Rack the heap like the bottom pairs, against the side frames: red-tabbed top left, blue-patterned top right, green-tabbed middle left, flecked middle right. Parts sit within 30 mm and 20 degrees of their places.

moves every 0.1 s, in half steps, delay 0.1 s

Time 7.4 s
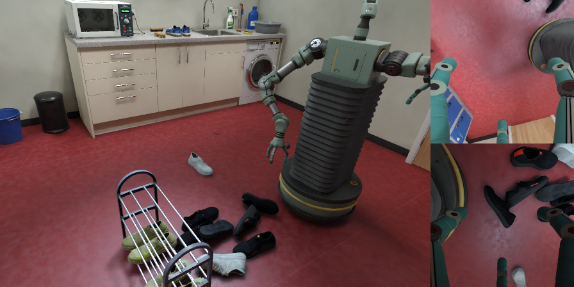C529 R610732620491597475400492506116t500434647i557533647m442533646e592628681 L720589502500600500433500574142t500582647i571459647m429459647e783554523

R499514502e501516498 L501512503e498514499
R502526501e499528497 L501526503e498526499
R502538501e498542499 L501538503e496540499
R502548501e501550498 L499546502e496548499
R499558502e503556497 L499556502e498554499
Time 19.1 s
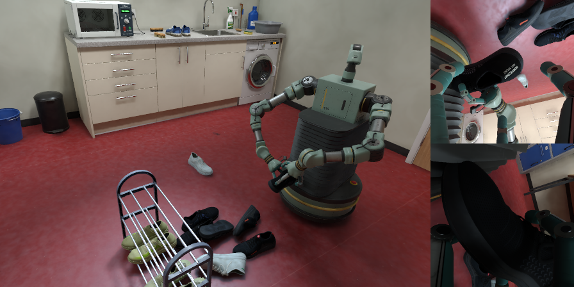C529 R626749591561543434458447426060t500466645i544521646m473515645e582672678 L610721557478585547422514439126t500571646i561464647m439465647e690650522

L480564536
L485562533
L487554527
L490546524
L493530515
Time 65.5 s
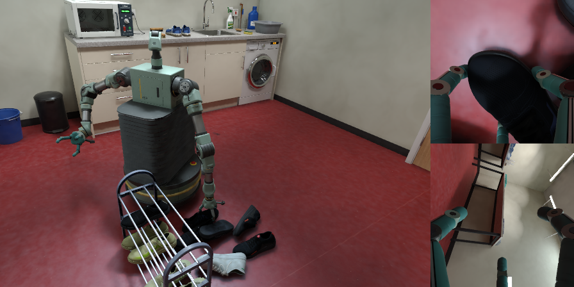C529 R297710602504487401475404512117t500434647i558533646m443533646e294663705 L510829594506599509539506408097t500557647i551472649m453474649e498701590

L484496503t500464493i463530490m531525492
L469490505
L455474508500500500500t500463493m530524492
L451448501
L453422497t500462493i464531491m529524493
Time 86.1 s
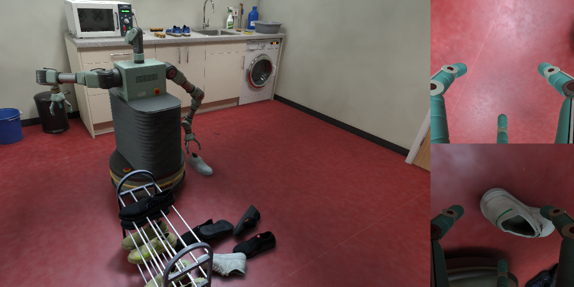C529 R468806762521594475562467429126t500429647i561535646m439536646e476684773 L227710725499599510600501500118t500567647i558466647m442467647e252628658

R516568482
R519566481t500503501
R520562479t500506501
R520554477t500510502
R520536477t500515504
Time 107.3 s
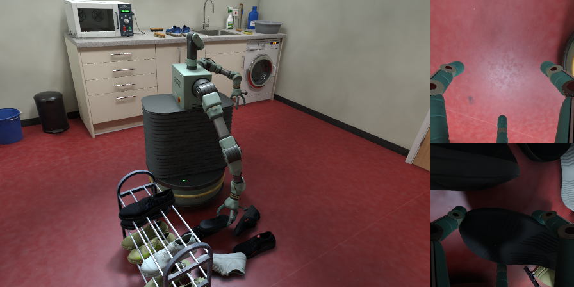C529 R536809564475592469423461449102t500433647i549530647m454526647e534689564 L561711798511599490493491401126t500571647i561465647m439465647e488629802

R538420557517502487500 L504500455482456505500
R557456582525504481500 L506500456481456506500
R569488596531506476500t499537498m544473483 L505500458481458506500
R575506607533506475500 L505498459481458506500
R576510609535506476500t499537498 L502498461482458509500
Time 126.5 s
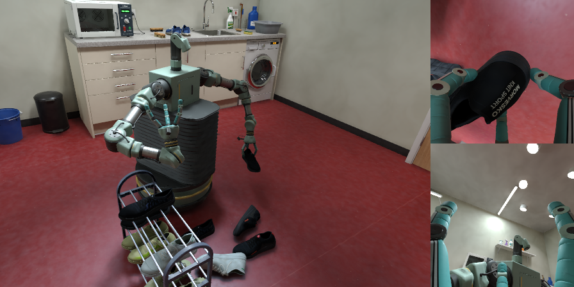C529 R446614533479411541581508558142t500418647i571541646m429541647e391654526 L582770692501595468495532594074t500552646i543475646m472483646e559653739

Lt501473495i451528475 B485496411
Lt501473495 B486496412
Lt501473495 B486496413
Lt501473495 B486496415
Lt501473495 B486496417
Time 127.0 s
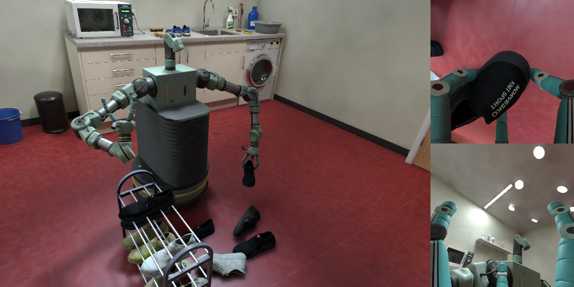C529 R399614542494411546595508529142t500418647i571541646m429541647e344654553 L579770650491595469525532591074t500552646i543475646m472483646e572653701

Lt501473495 B487497419
Lt501473495 B487497422
Lt501473495 B488497425
Lt501473495 B488496429
Lt501473495 B489496432
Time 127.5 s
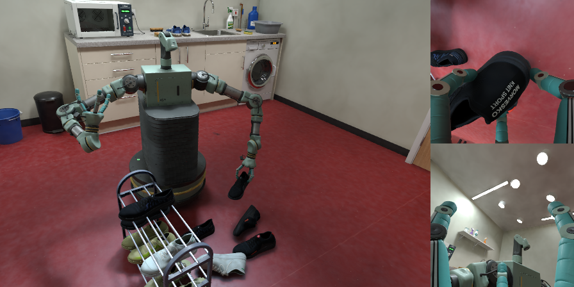C529 R362614563507411546600508501142t500418647i571541646m429541647e312654588 L565770614482595473550532580074t500552646i543475646m472483646e572653665

Lt501473495 B489497436
Lt501473495 B490498440
Lt501473495 B491498445
Lt501473495 B492497450
Lt501473495 B493497455
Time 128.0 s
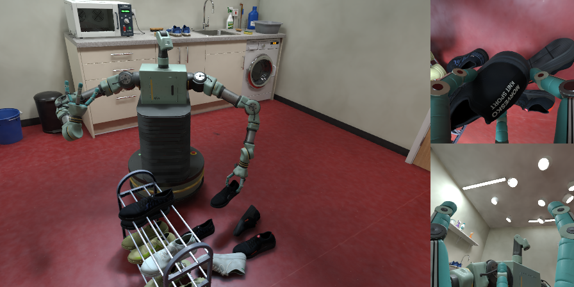C529 R338614586517411543597508478142t500418647i571541646m429541647e295654622 L547770590477595478567532567074t500552646i543475646m472483646e566653638

Lt501473495 B493498459
Lt501473495 B494498465
Lt501473495 B495498470
Lt501473495i452529475 B496499476
Lt501473495 B497499481
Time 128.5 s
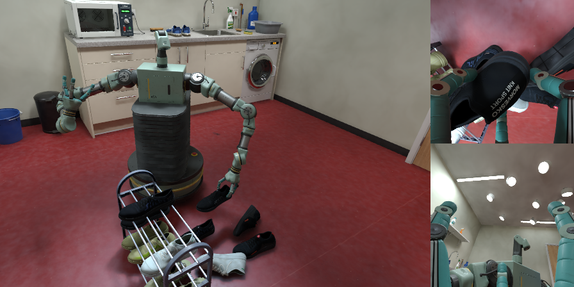C529 R325614603523411540593508464142t500418647i571541646m429541647e288654645 L533770577474595481576532556074t500552646i543475646m472483646e558653622

Lt501473495 B498499488
Lt501473495 B499500494
Lt501473495
Lt501473495
Lt501473495
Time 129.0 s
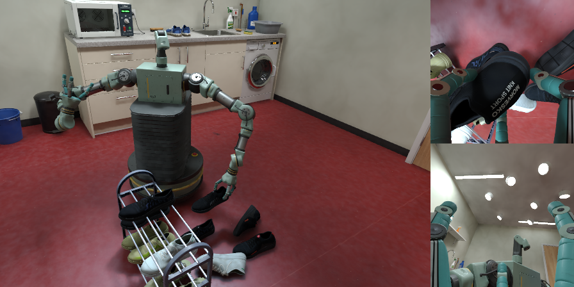C529 R322614608525411539592508461142t500418647i571541646m429541647e287654651 L528770574473595482578532553074t500552646i543475646m472483646e556653618

Lt501473495
Lt501473495
Lt501473495
Lt501473495
Lt501473495
Lt501473495
Lt501473495
Lt501473495
Lt501473495
L497498497t501473495
L479498480497506503500t501473495
L456498462494512506500t501473495
L435496447493514508500t501473495
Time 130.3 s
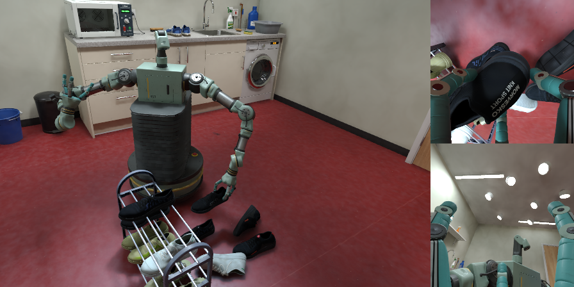C529 R322614608525411539592508461142t500418647i571541646m429541647e287654651 L527770572472594482579533552074t500552646i543475646m472483646e556654618

L427496440494512506500t501473495
L417496437496508505500t501473495
L408496434t501473495
L404496433t501473495
L402498434t501473495
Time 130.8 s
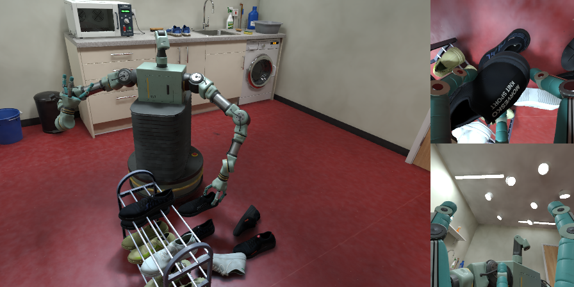C529 R322614608525411539592508461142t500418647i571541646m429541647e287654651 L510770559468593482581537545074t500552646i543475646m472483646e548658608

L404498435497500501500t501473495
L405498437t501473495
L409498438t501473495
L410498441t501473496
L410498441t501473496
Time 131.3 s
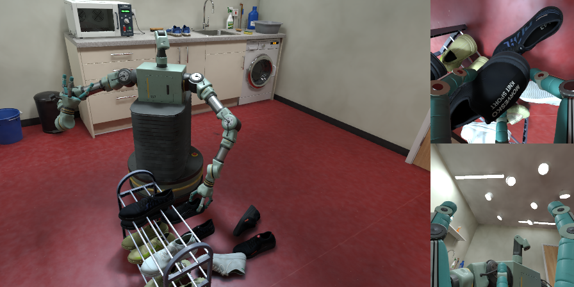C529 R322614608525411539592508461142t500418647i571541646m429541647e287654651 L490771545468593481581537545074t500552646i543475646m472483646e533660594

L410498441t501473495
L411498439t501473495
L412498442t501473495
L419500446t501473495
L427502453t501473495
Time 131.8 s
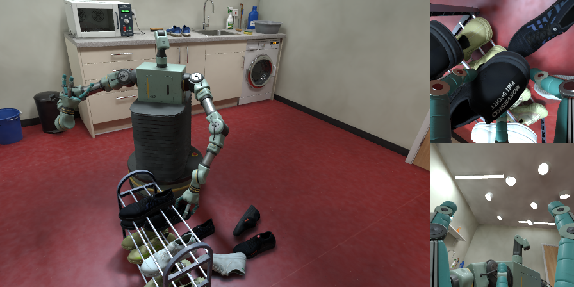C529 R322614608525411539592508461142t500418647i571541646m429541647e287654651 L471772532468593481581537545074t500552646i543475646m472483646e515665586

L446510465t501473495
L464514476500500500500t501473495
L483514488t501473496
Lt501473496
L498498499t501473495
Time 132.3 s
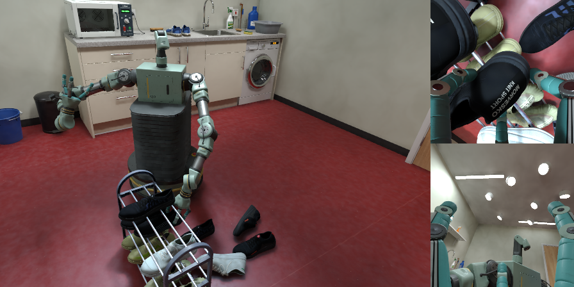C529 R322614608525411539592508461142t500418647i571541646m429541647e287654651 L461775526468593482582536545074t500552646i543475646m472483646e500671584

Lt501473495
Lt501473495
Lt501473495
Lt501473495
Lt501473495
L503498505t501473495
Lt501473495
Lt501473495
L501498503t501474495
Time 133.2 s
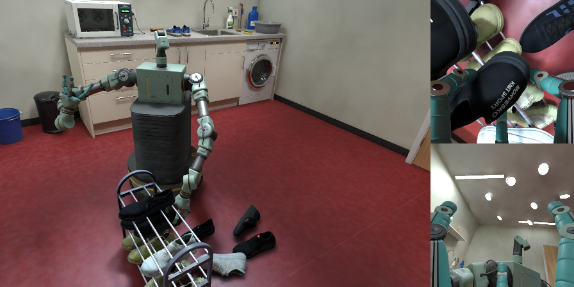C529 R322614608525411539592508461142t500418647i571541646m429541647e287654651 L461775526468593482581537545074t500552646i543474646m472482646e500672584

Lt501473495
Lt501473495
Lt501473495
Lt501486499i473517493m519505494
Lt500501500i500500501m501500500
Lt500501500i501500500m499499500
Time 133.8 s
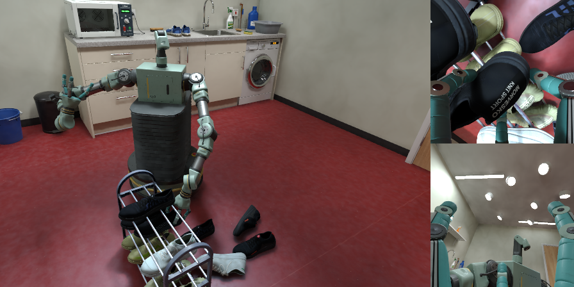C529 R322614608525411539592508461142t500418647i571541646m429541647e287654651 L461775526468593482581537545075t500552646i543474646m471482646e500672584

Lt500502500i502500500m499498500
Lt500503500i502500500m499498499
Lt500506500i505498500m492495500
Lt500506500i505498500m483490499
Lt500503500i503499500m484491500
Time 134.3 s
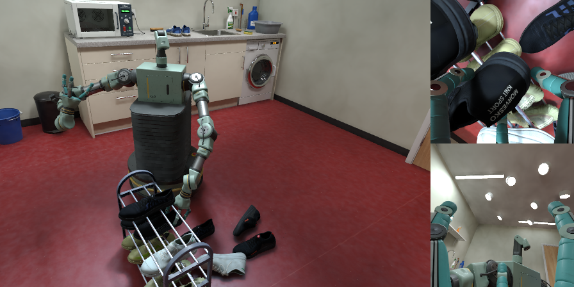C529 R322614608525411539592508461142t500418647i571541646m429541647e287654651 L461775526468593482581537545085t500557646i547472647m466480646e500672584

Lt500498500i499502500m491495500
Lt500495500m498499500
L498496499497500503500
L494492498493500508500
L489490494491500514500t500497500
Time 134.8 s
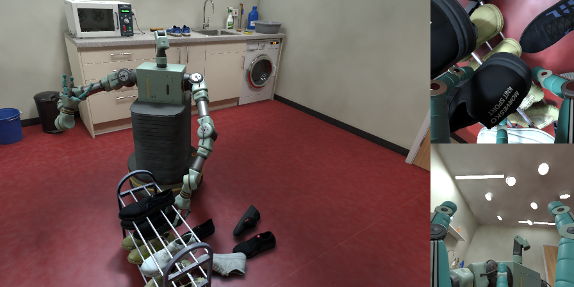C529 R322614608525411539592508461142t500418647i571541646m429541647e287654651 L461775526468593481581537545097t500557646i548472647m452472646e500672585

L487490494488500517500
L486490491488500517500t500496501
L487492494488500517500
L487490494488500517500t500497500i496502500m504503500
L489490494488500517500t500494500i492505500m509506500
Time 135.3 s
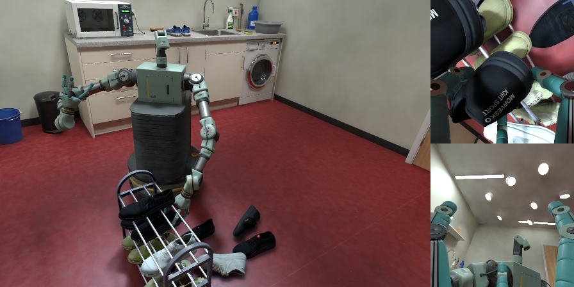C529 R322614608525411539592508461142t500418647i571541646m429541647e287654651 L458773524458587475577549542095t500556647i548472647m452472646e503675587

L489490494488500517500t500491499i488507499m513508499
L487490494488500517500t500493500i492504500m507504500
L502484501489498515500t500493500
L525470519t500495500i498501500m500499500
L555458537t500498500i500501500m500499500
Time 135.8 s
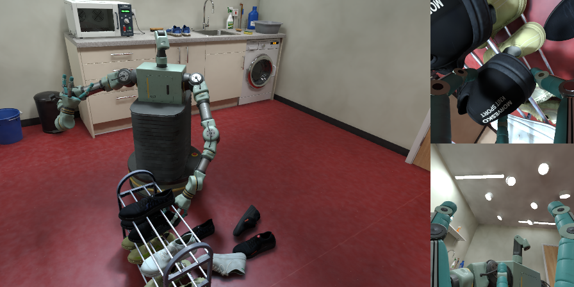C529 R322614608525411539592508461142t500418647i571541646m429541647e287654651 L456772523448579468570561537083t500552647i543475647m460478646e506679592

L572450549t500497500i497502500m502501500
L577452555t500502500i503498500m495497500
L578454557t500506500i506496500m492495500
L577458559499500502500t500506500
L572456562498500506500
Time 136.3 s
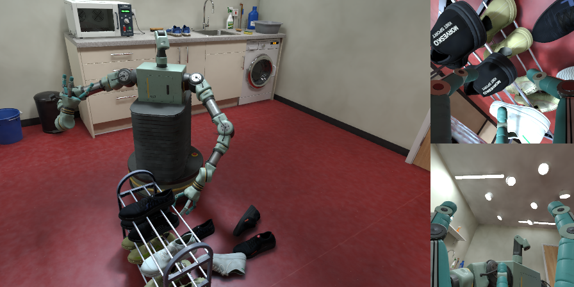C529 R322614608525411539592508461142t500418647i571541646m429541647e287654651 L470763532447578466569563537085t500551647i544475647m457475647e528670597

L543462554492498512500t500506500i505497500m494497500
L495474534482492522500t500514500i512493500m488493500
L456488517477486526500t500519500i518490500m482490500
L446498505472478527500t500516500i517490499m483490500
L461506504474470521500t500511500i510494499
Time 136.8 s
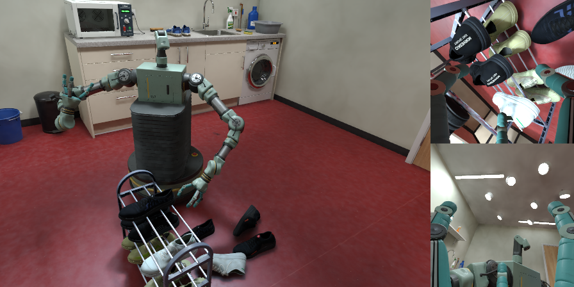C529 R322614608525411539592508461142t500418647i571541646m429541647e287654651 L475756541441569458560572534118t500568647i558467647m442467647e541669609

L480516508479464514500t500507500
L503526518485460506500
L524538531492456498500t500501500
L539552547503458490500t500499500
L554562560512460483500
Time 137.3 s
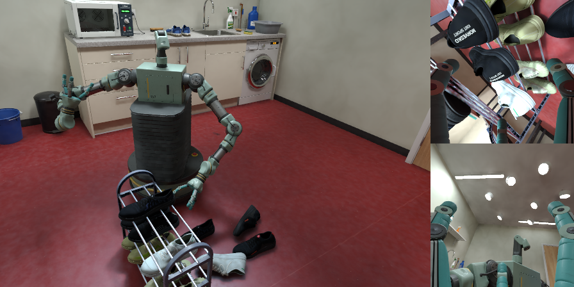C529 R322614608525411539592508461142t500418647i571541646m429541647e287654651 L473761543452557433544582538142t500580647i568461647m431460647e539681619

L560566572519466481500
L561568583523470480500e504500506
L558566593527476482500e506498506
L553562595531482483500
L549556600535486484500
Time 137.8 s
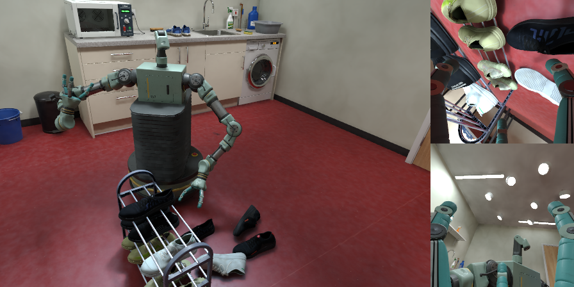C529 R322614608525411539592508461142t500418647i571541646m429541647e287654651 L485775558474570433543570557142t500579647i568461647m431460647e540681621

L545552605536490487500
L540548610535494488500
L537544613535498490500e511492506
L532538616536500493500e510490501
L528530612535502497500e511488499
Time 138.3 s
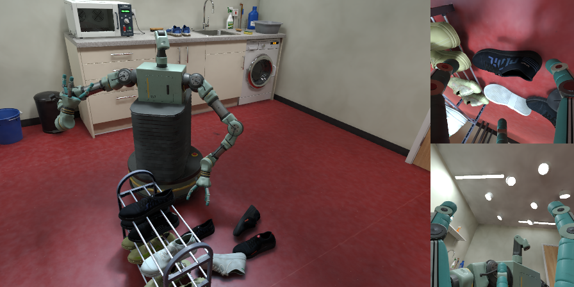C529 R322614608525411539592508461142t500418647i571541646m429541647e287654651 L495787581486587452544549575142t500579647i568461647m431460647e543680623

L524524607532502498500
L518518594530504499500
L513512570521502501500
L508506539513502500500
L503502516
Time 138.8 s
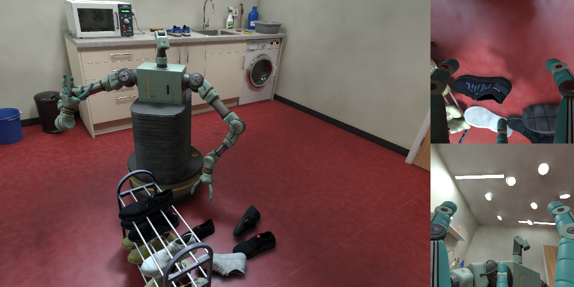C529 R322614608525411539592508461142t500418647i571541646m429541647e287654651 L499793603487595473546530583142t500579647i568461647m431460647e545678624

hold
hold
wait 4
L501500498
hold
hold
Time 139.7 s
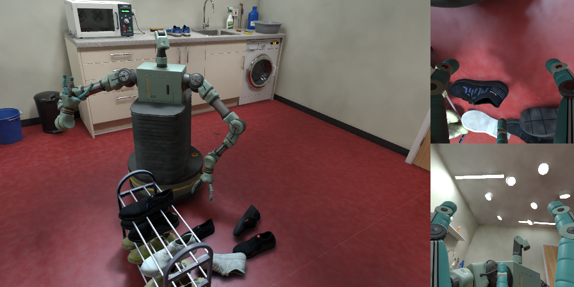C529 R322614608525411539592508461142t500418647i571541646m429541647e287654651 L500793605487596475547528584142t500579647i568461647m431460647e545678624

hold
B500501499
B501507491
L500498500 B503519476
B505533459
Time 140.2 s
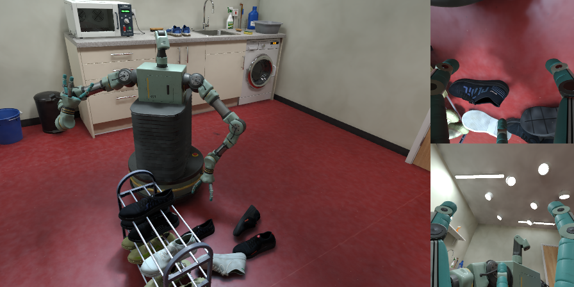C529 R322615610525411539591508459142t500418647i571541646m429541647e288654652 L500793603487596475548528583142t500579647i568461647m431460647e545678623

B508545445
B509552435
B510556430
B510555430
B510551435
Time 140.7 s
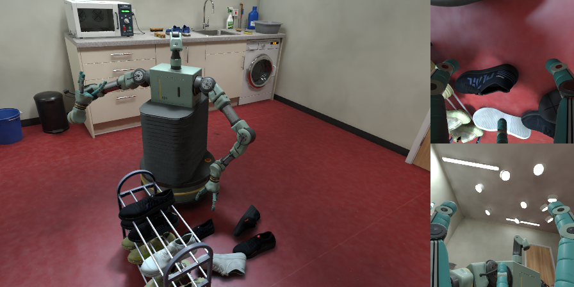C529 R336614626533411532580508441142t500418647i571541646m429541647e308654674 L508794581482596479565528571142t500579647i568461647m431460647e555678594

B508543445
B506532459
B503518477
hold
hold
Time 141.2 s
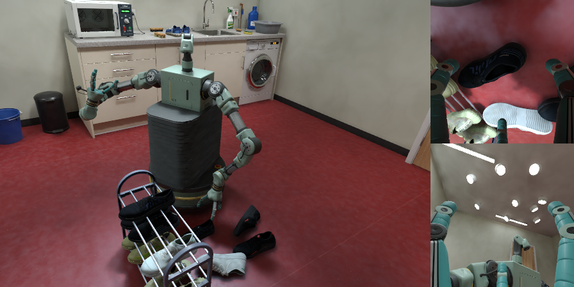C529 R347614635538411527570509429142t500418647i571541646m429541647e329654689 L509794565479596482575528560142t500579647i568461647m431460647e558678567

hold
hold
hold
hold
hold
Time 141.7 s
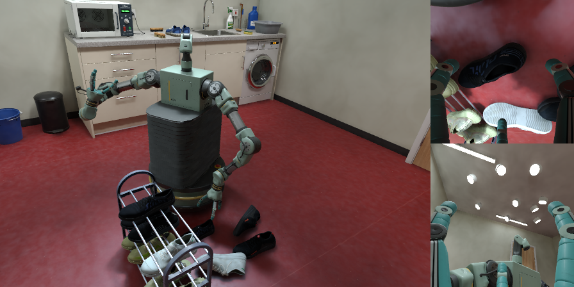C529 R346614636537411527570508429142t500418647i571541646m429541647e329654689 L509794566479596482575528560142t500579647i568461647m431460647e558678567

L498530499
L497562497
L493590496502498501500
L491594495
L488586492
L488576492
